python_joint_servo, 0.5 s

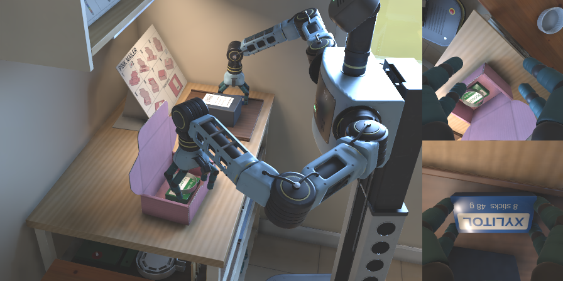R joints 67 97 -96 88 -90 61 -2, 323 -605 27, 0 -7 -100, -99 12 0, 89, tips 18 -51 131, 19 54 131, -19 54 131, -19 -52 131. L joints 84 47 -71 99 -91 105 77, 484 203 236, -1 -1 -100, 90 44 -1, 69, tips 19 43 129, 19 -43 129, -19 -43 129, -19 43 129. Torso joints 764. Base. Camera 467 1172 1062, -3 -82 -58, -100 2 1
right.servo_j([1.164, 1.696, -1.670, 1.533, -1.573, 1.062, -0.029])
right.gripper.move(0.089)
right.move_thumb(0.018, -0.051, 0.131)
right.move_index(0.019, 0.054, 0.131)
right.move_middle(-0.019, 0.054, 0.131)
right.move_ring(-0.019, -0.052, 0.131)
left.servo_j([1.460, 0.817, -1.233, 1.724, -1.594, 1.831, 1.350])
left.gripper.move(0.069)
left.move_thumb(0.019, 0.043, 0.129)
left.move_index(0.019, -0.043, 0.129)
left.move_middle(-0.019, -0.043, 0.129)
left.move_ring(-0.019, 0.043, 0.129)
torso.move(0.764)
base.move(0.000, 0.000, 0.000)

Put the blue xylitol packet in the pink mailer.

right.servo_j([1.235, 1.799, -1.508, 1.654, -1.586, 1.296, -0.009])
right.gripper.move(0.074)
right.move_thumb(0.018, -0.035, 0.132)
right.move_index(0.019, 0.028, 0.132)
right.move_middle(-0.019, 0.028, 0.132)
right.move_ring(-0.019, -0.027, 0.131)
left.move_ring(-0.019, 0.044, 0.129)
